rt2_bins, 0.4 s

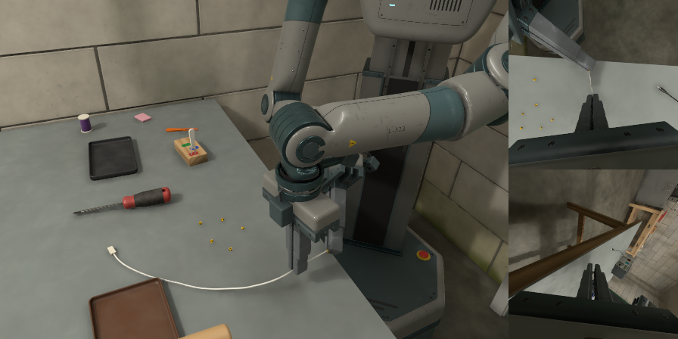R 587 -81 41, 85 17 -49, 39 42 82, 6. L 655 -131 46, -6 4 -100, 60 80 0, 3. Camera 1155 -46 583, -78 -26 -56, -32 95 1

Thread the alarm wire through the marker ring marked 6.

0 128 128 128 127 127 128 243 116 136 129 128 128 128 244
